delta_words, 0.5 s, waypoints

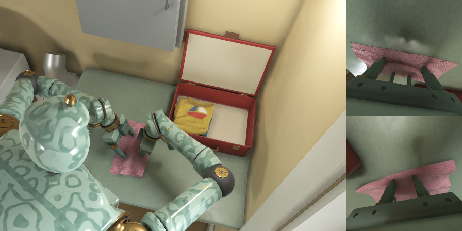R -24 1098 614, -22 97 6, -25 1 -97, 45. L -90 1096 628, 43 90 -12, 26 1 97, 94. Base. Camera 1114, 7 81 58, 100 -8 0

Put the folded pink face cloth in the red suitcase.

R down 4 tipaway 0 open 1 L left 9 down 1 away 2 tipaway 1 tipleft 3 B500500500
